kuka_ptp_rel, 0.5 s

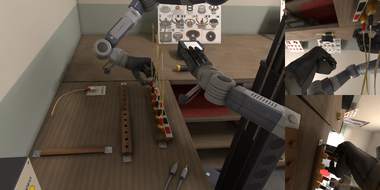R joints 40 76 -120 70 -48 106 -28, 301 -170 59, -49 72 -50, -83 -57 0, 7, tips 16 31 107, 18 61 107, 7 44 64, -10 43 57, -22 41 51. L joints -50 -25 -3 120 79 -39 136, 198 -151 195, 34 -82 46, 48 57 66, 0, tips 15 -41 123, 22 -51 126, 4 -50 125, -12 -51 122, -27 -53 109. Torso joints 632. Base. Camera 466 543 493, -14 -82 -56, -99 15 3

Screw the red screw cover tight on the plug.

R: PTP_REL {A1 -11.01, A2 1.44, A3 -2.18, A4 -2.99, A5 -5.30, A6 5.17, A7 -9.17}
R: GRIP(7.3)
R: SET_thumb({thumb_x 1.0, thumb_y 1.3, thumb_z -0.2})
R: SET_middle({middle_x -1.0, middle_y -0.2, middle_z 6.2})
R: SET_ring({ring_x 0.1, ring_y -0.8, ring_z 5.0})
R: SET_little({little_x 0.5, little_y -1.2, little_z 5.0})
L: PTP_REL {A1 0.02, A2 0.02, A3 0.07, A4 -0.14, A5 0.21, A6 -0.06, A7 -0.19}
